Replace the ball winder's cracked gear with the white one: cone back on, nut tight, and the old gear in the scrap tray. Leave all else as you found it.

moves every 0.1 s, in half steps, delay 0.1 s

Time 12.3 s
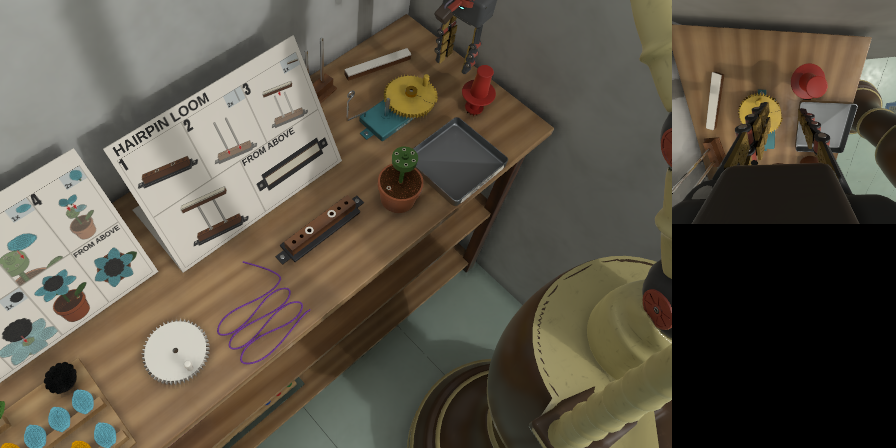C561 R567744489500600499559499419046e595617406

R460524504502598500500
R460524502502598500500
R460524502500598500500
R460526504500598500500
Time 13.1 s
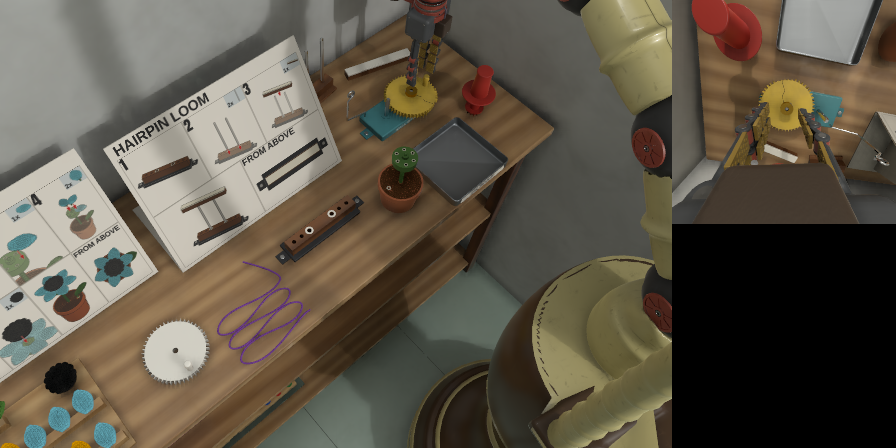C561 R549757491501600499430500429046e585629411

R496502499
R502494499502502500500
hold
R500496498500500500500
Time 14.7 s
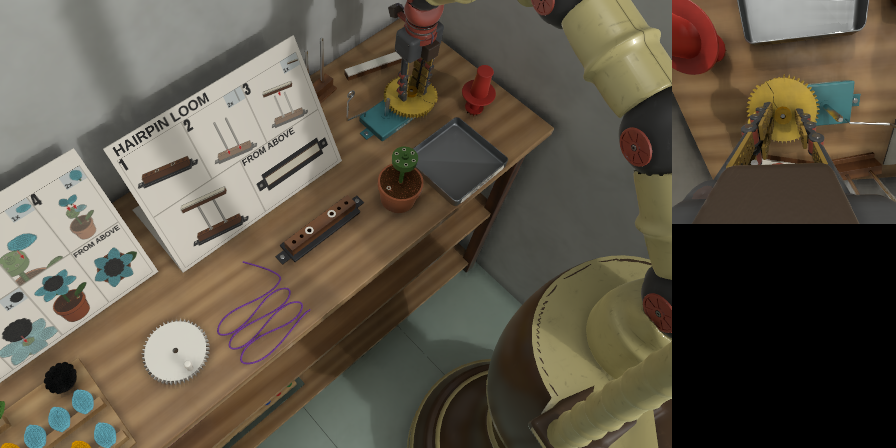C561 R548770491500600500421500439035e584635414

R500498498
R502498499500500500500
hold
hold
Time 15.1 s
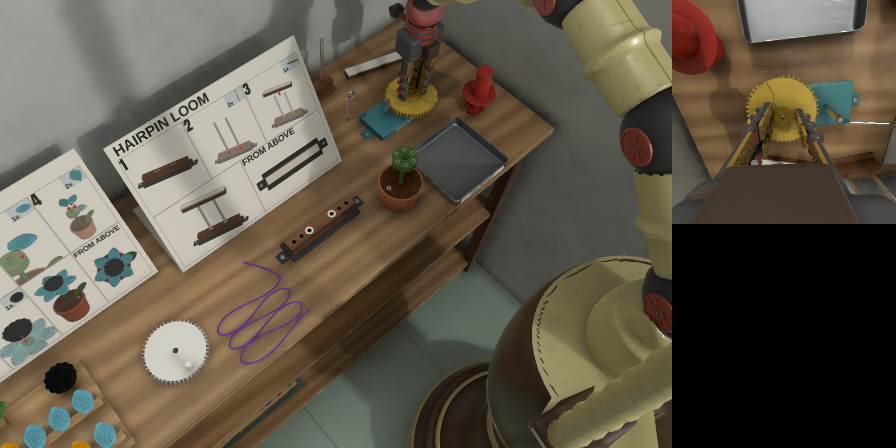C561 R548770491500600500421500439035e584636414

hold
hold
hold
hold
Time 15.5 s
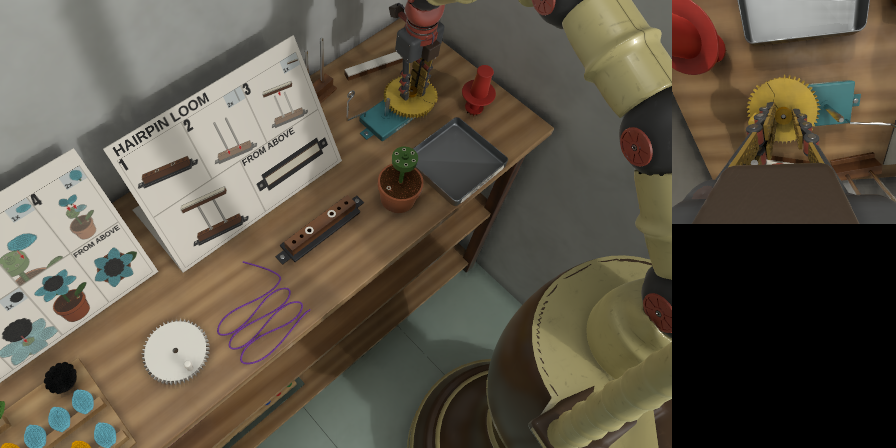C561 R548770491500600500421500439025e584636414

R500496498500500500490
hold
hold
hold
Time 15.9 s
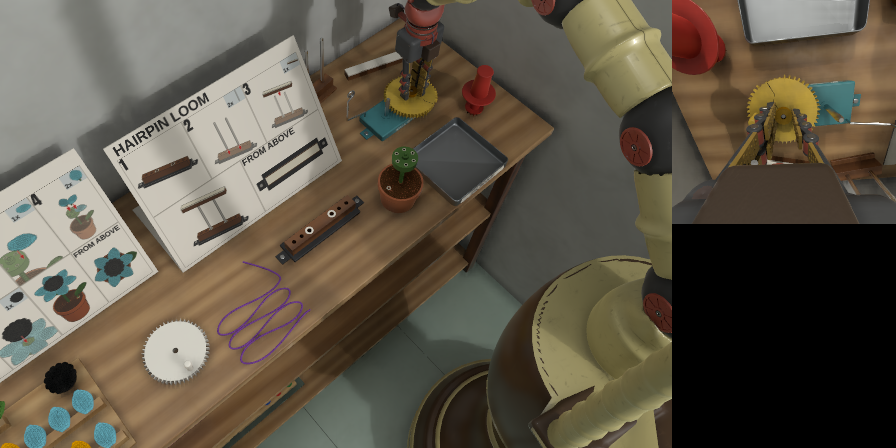C561 R548770491500600500421500439025e584636414

hold
hold
R501494496500450502500
R501494496500400502500
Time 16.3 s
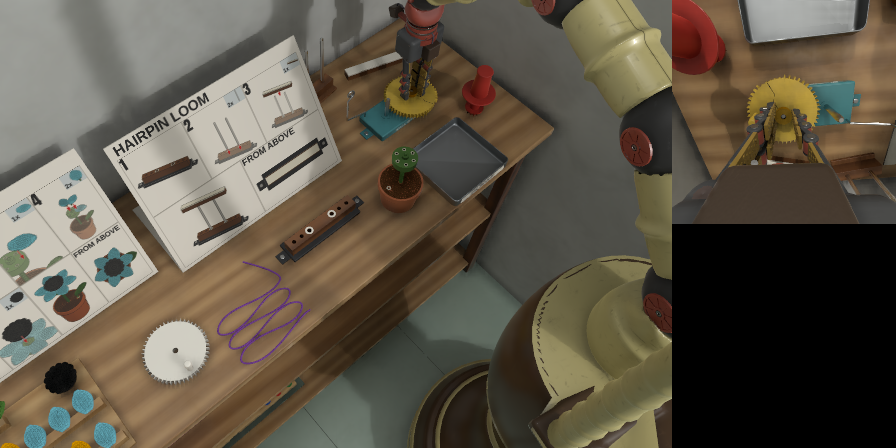C561 R548770491500600500430500429025e584636414

R503494497500380502500
R503494497500378502500
R503494497498378501500
R502494499498380501500
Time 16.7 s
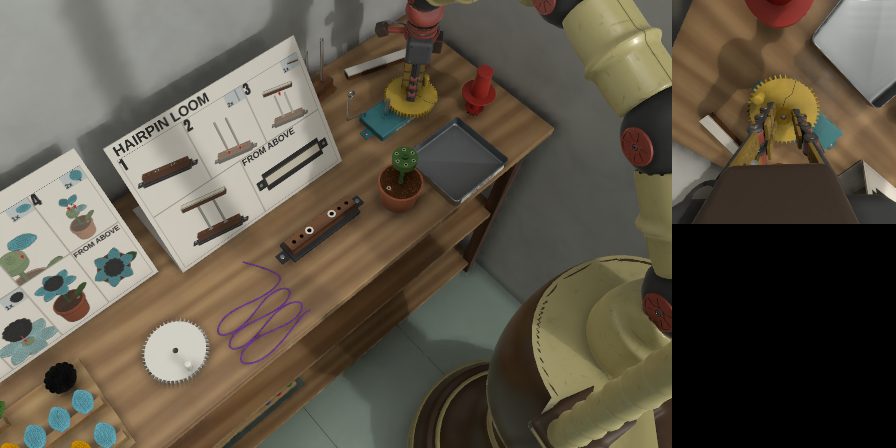C561 R549770491500600500512500401024e584635414

R502494499498380501500
R502494499498380501500
R502494499500378500500
R502494499500378500500
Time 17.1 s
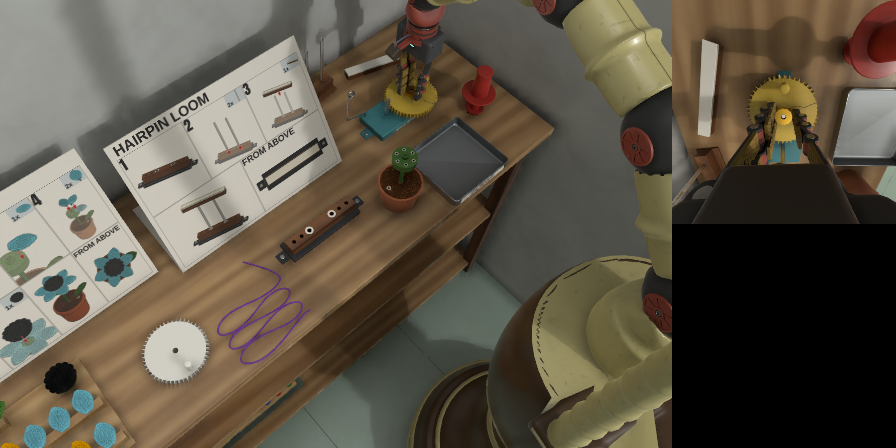C561 R549770491500600500585500447024e584635414

R502494499498380500500
R500494500498380501500
R500494500500378502500
R500494500500378502500
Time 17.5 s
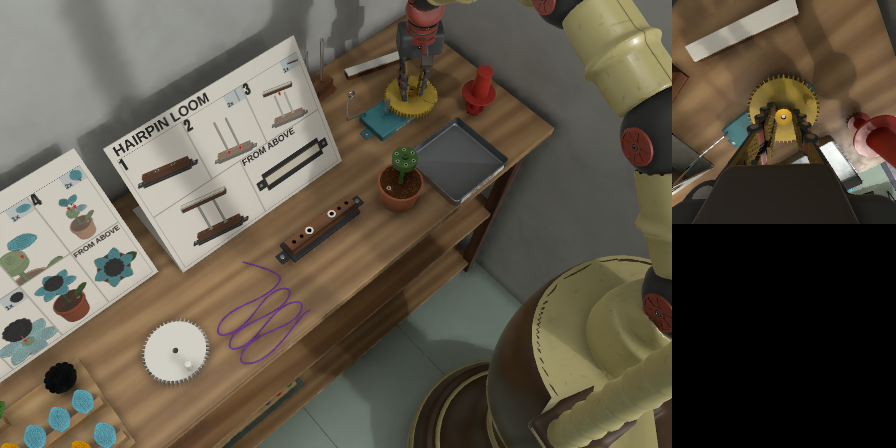C561 R549770491500600500594500533024e584635414

R500494500500380502500
R500494500500380502500
R500494500500380502500
R500494498500378502500
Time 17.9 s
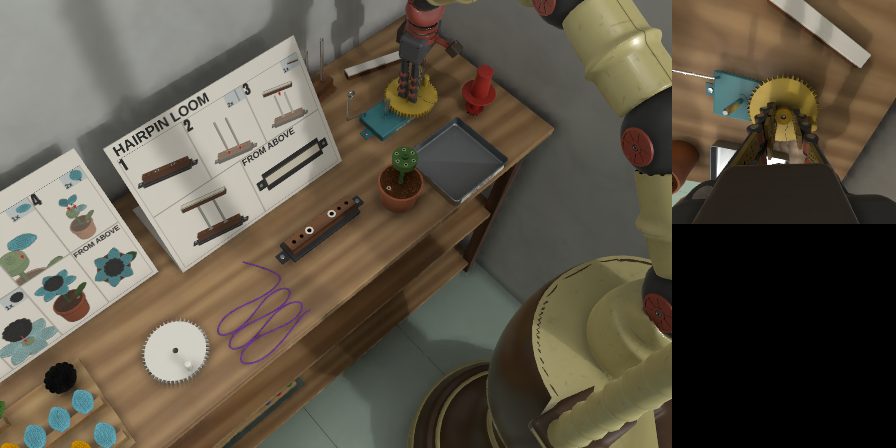C561 R549770491500600500543499590024e584636414

R500494498500378502500
R499494498500380502500
R499494498498380501500
R499494498498380501500
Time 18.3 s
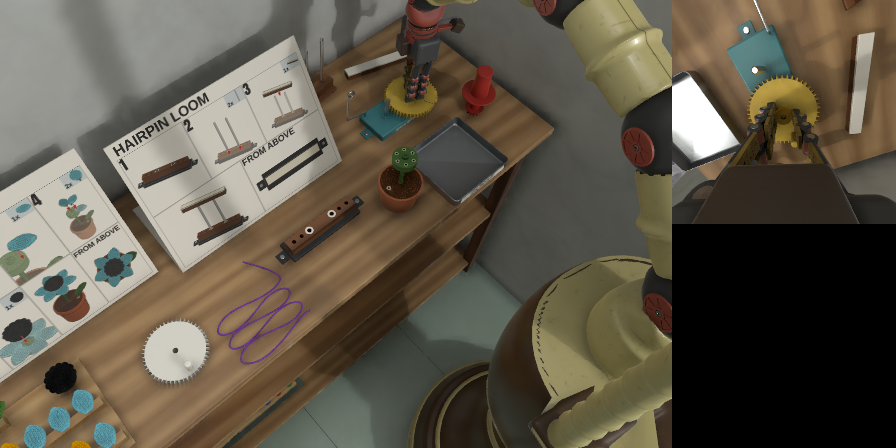C561 R549770491500600501447500585024e584636414

R499494498500380502500
R500494498500378502511
R501494496500378502500
R501494496500388502500
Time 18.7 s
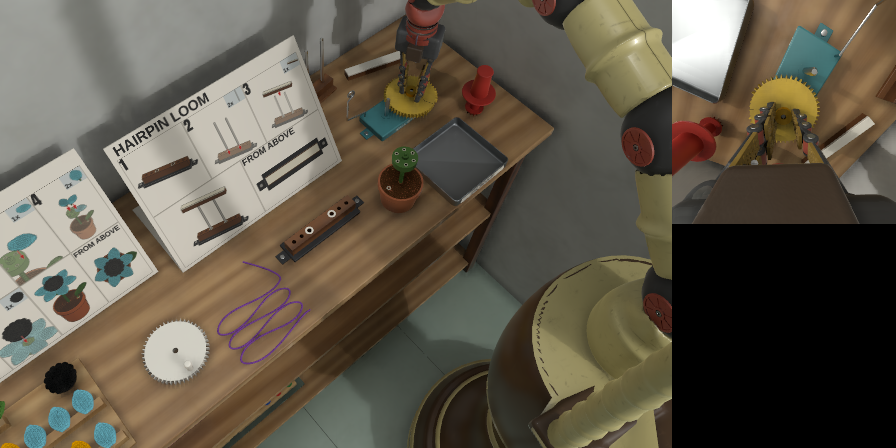C561 R548770491500600500402500522024e584636414

R501494496500430500500
R502494499500474500500
hold
hold
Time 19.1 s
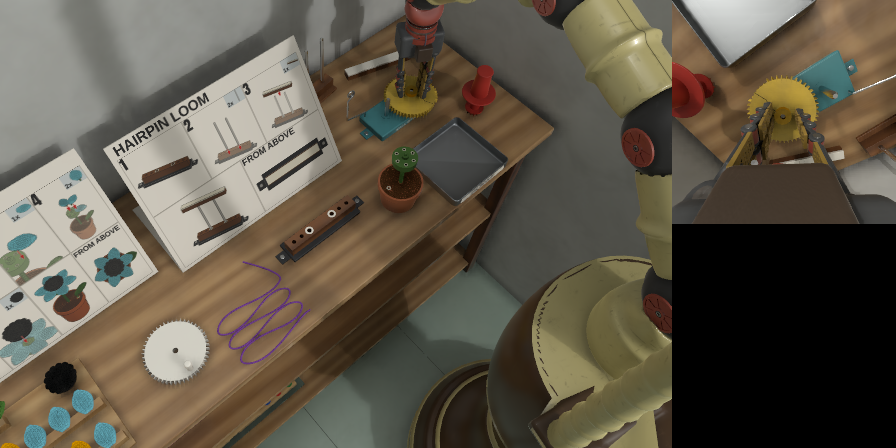C561 R548769491500600500402500480036e584635414

hold
hold
hold
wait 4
R502496499500548500500
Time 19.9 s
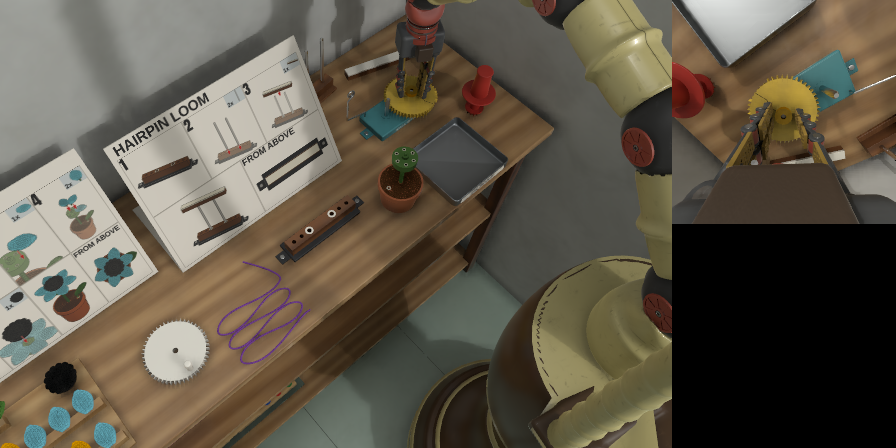C561 R549769491500600500402500480036e584636414

R504496499500598500500
R504496499500620500500
R502498499500622500500
R500496498500620498500
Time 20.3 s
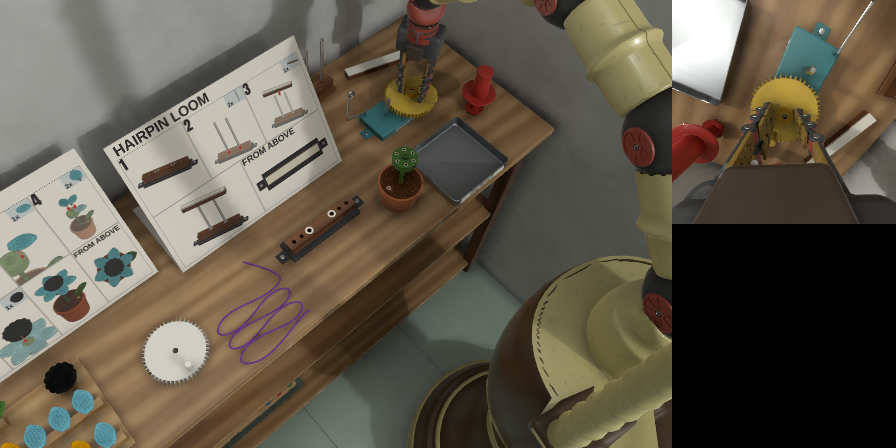C561 R549769491499600500418500557036e584635414

R500496498500620498500
R500496498502620499500
R502498499500620498500
R502496499500622500500
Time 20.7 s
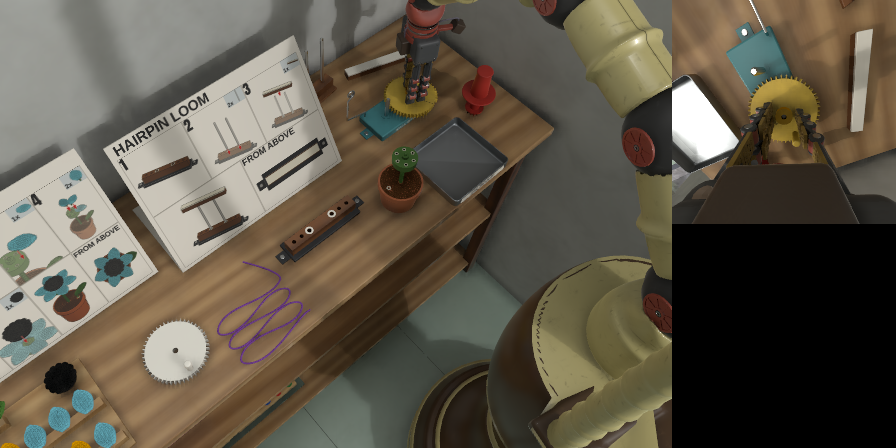C561 R549769491500600500492500600036e584636414

R502496499500622500500
R502496499500620498500
R502496499500620498500
R502496499502620500500
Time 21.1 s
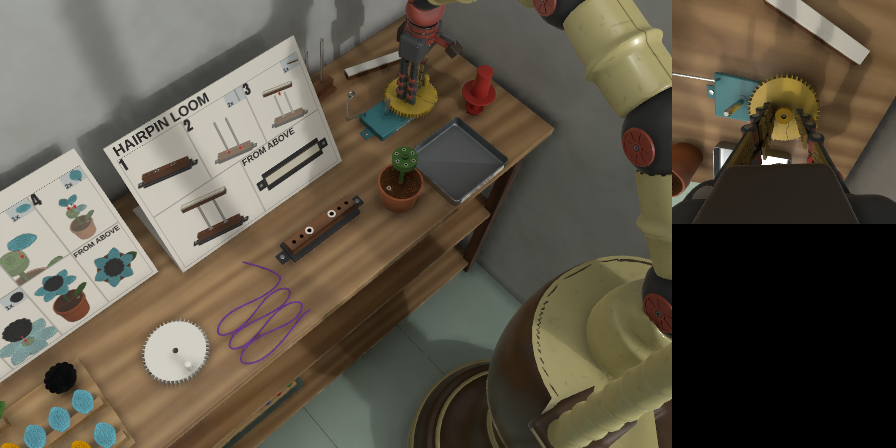C561 R549769491501600500573500568036e584636414

R502496499502620500500
R502496499500622500500
R502496499500622500500
R502496499500620498500
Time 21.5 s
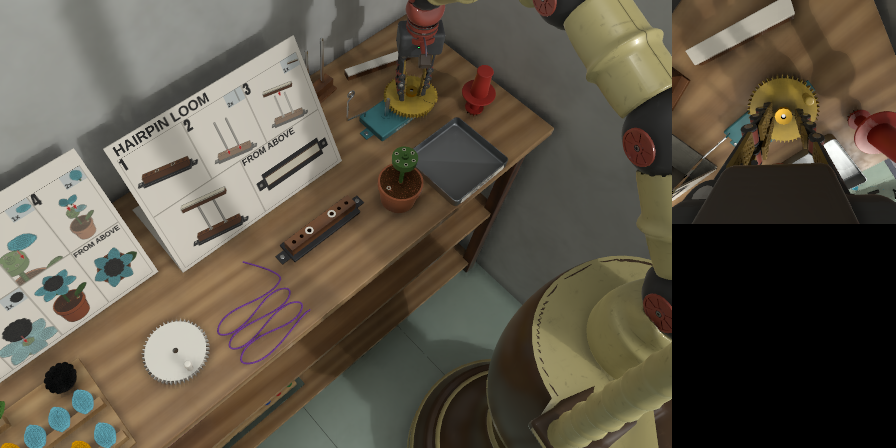C561 R549769491500600500599500485036e584636414

R500496498500620498500
R500496498500620500500
R502496499500620500500
R502496499500620500500
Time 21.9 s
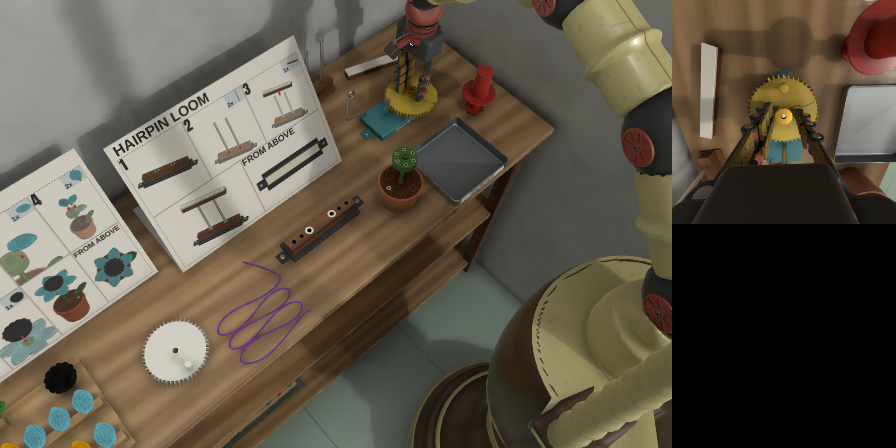C561 R549769491500600500560499420036e584636414

R500498498502622500500
R500498498502622499500
R500496498500620498482
R500496498500620500500
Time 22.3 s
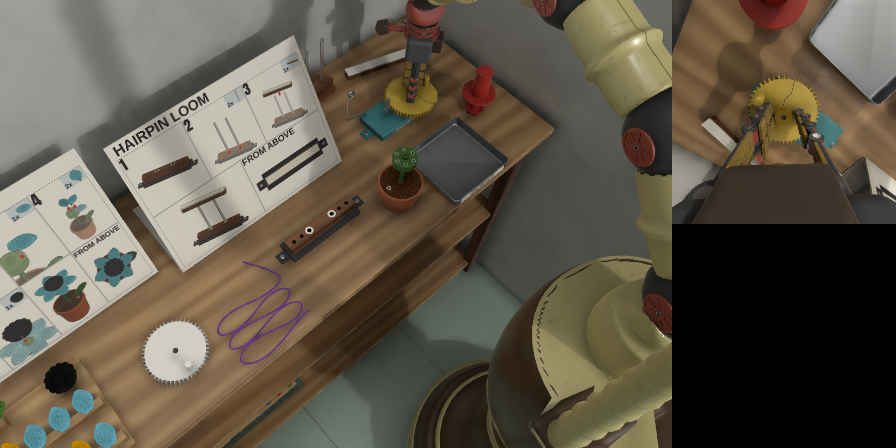C561 R549769491500600500474500403036e584636414

R502496499500612500500
R503496497500570500500
R500496498500526500500
hold
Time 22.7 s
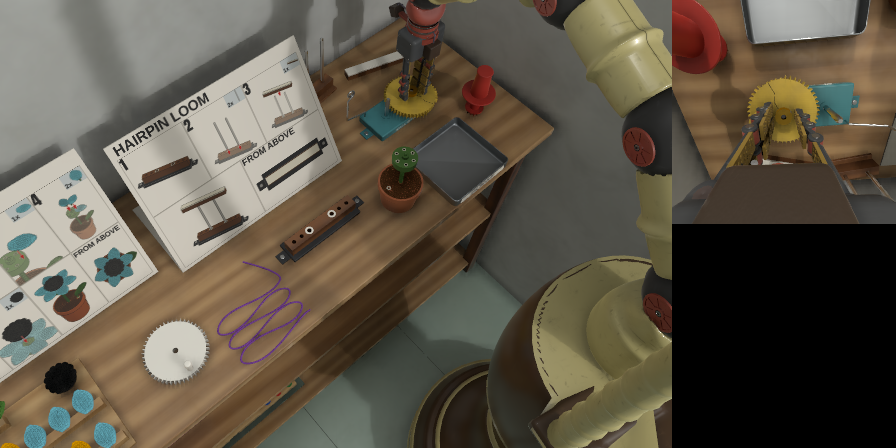C561 R549769491500600499421499438031e584636414

hold
Re494504509
R503496497502492500500
R503496497500450500500
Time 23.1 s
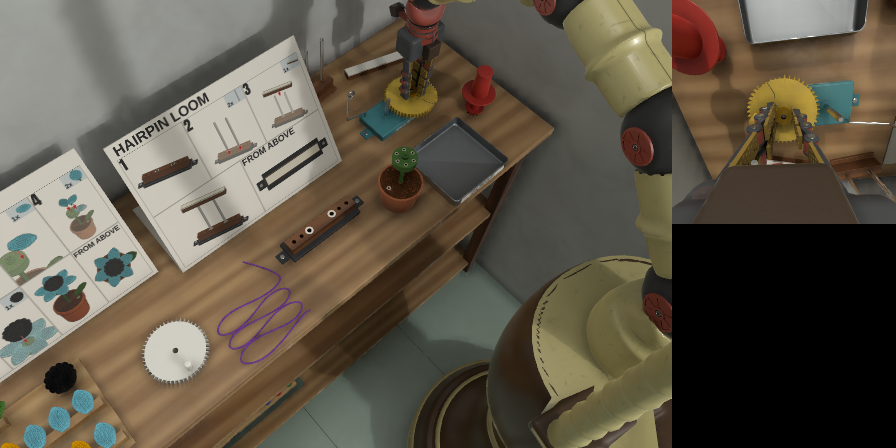C561 R549769491500600500422500437025e584635414

R503496497500404500490
R503496497500384500500
R503496497500380502500
R503496497498380501500
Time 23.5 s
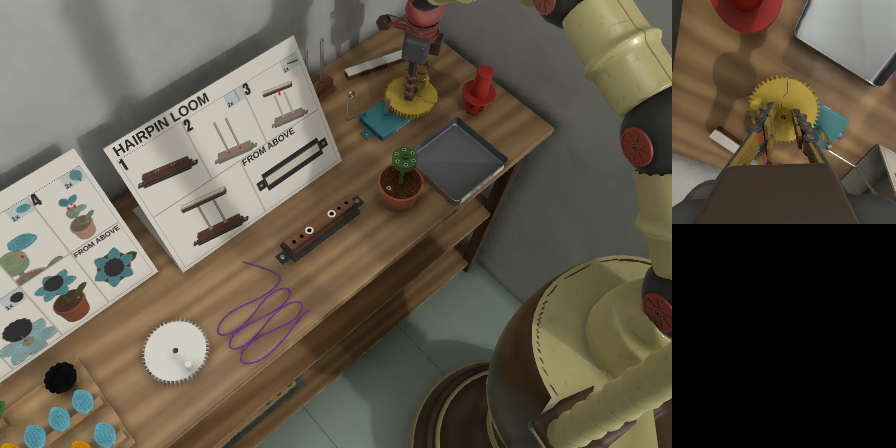C561 R549769491500600500489500401025e584635414

R505496497498380501500
R505496497498378501500
R505496497500378500500
R504496499500380500500
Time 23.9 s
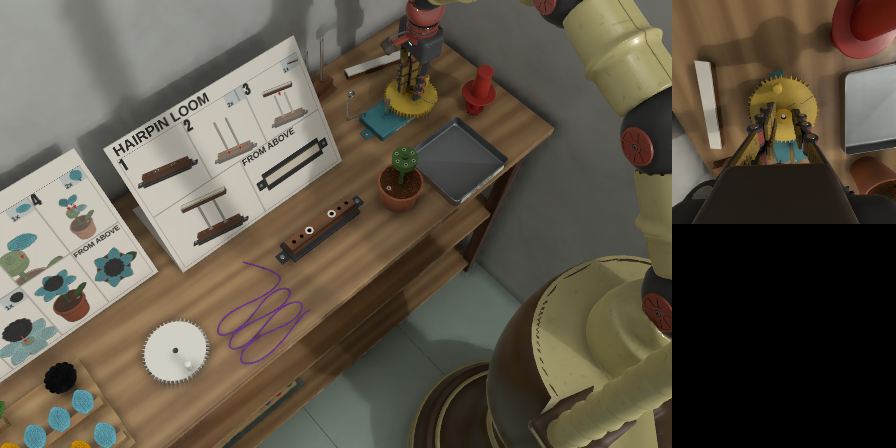C561 R549769491500600500571500430024e584635414

R504496499498380500500
R504496499498380500500
R504496499498378500500
R502496499498378501500
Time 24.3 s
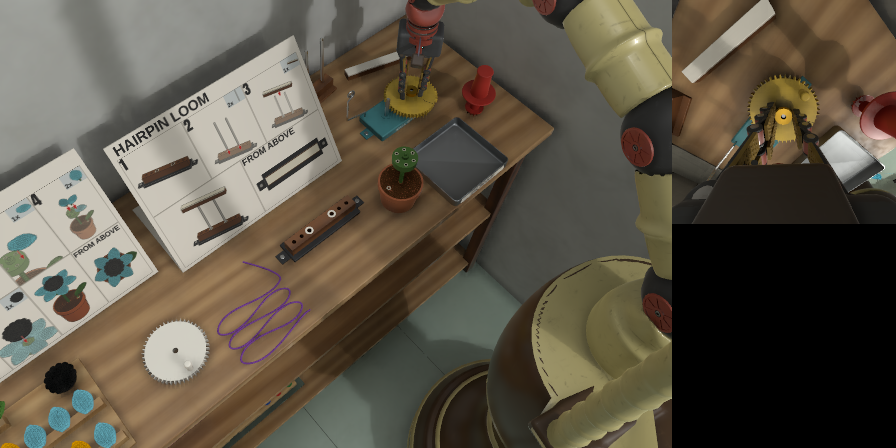C561 R549769491500600500600500500024e584635414

R502496499498380501500
R502496499500380502500
R502496499500378502500
R502496499500378500500
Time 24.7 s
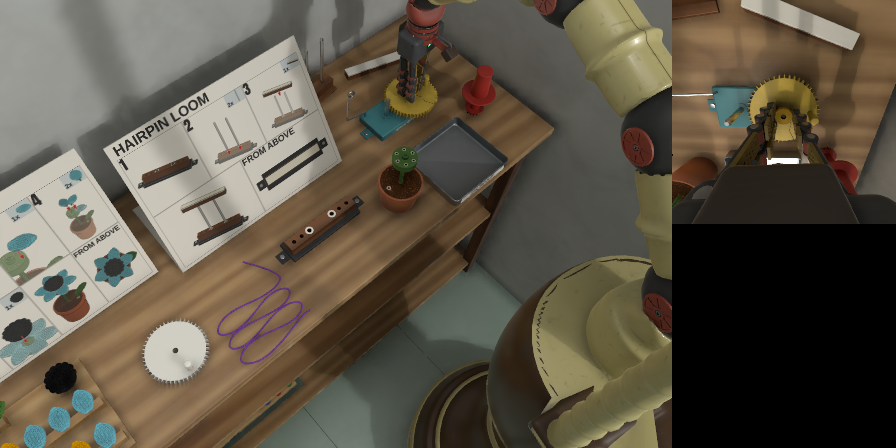C561 R549769491500600500562500578024e584635414

R502496499500380500500
R502494499500380500500
R500494498500380502500
R500496498500378502500
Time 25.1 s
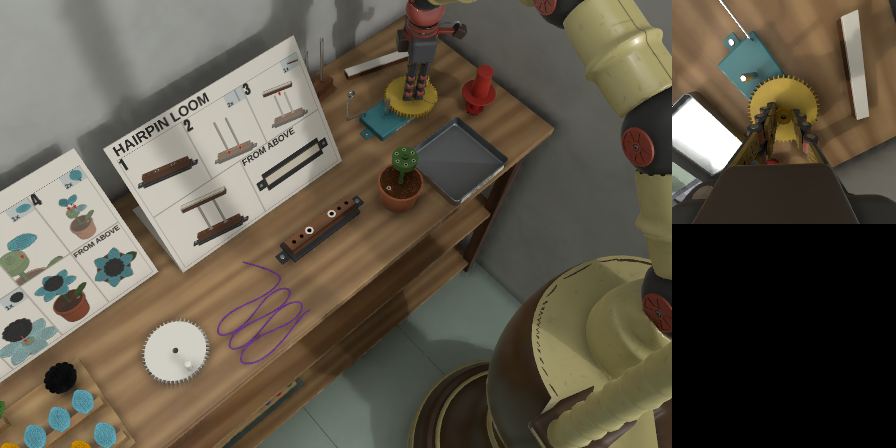C561 R549769491500600501478499598024e584635414

R500496498500378500500
R500496498500380500500
R501496496500380502511
R503494497500378502500
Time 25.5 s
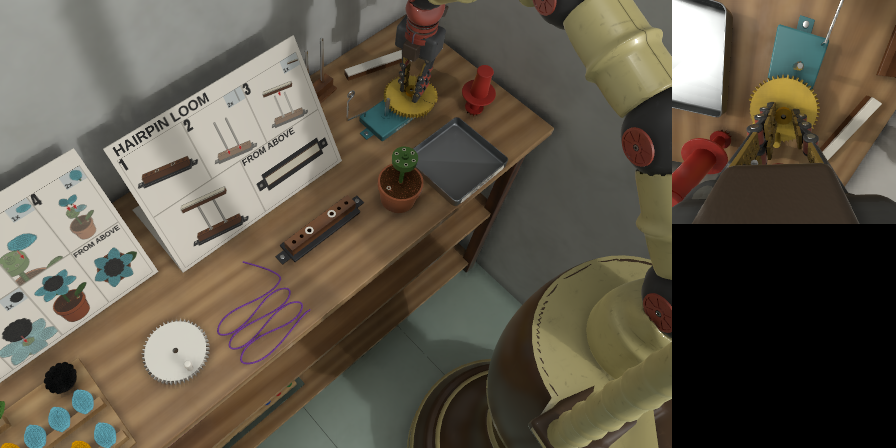C561 R549769491500600500406500533024e584635414

R503494497500386500500
R503494497500430500500
R503494497500474500500
hold
